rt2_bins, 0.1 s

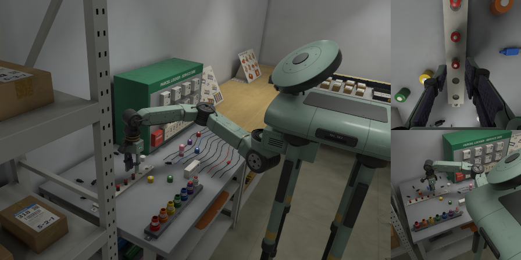R 752 210 73, -1 0 -100, 100 -1 -1, 31. Base. Camera -9 1142 857, 40 -81 -43, -88 -48 8

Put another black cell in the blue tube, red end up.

0 128 128 128 128 128 128 188 128 128 128
